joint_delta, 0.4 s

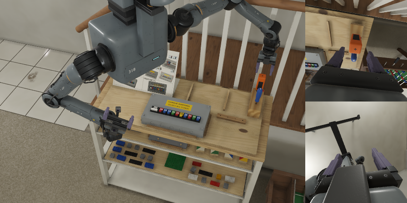R joints -43 23 -21 130 44 72 143, 240 -246 580, 38 0 92, 73 62 -31, 94. L joints 59 95 -98 71 -51 20 12, 243 735 271, 8 -8 -99, 86 52 3, 68. Torso joints 715. Base. Camera 1075 -686 1625, -56 41 -72, 61 79 -3

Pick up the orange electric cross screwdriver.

L493481492462496527511500 B500500500
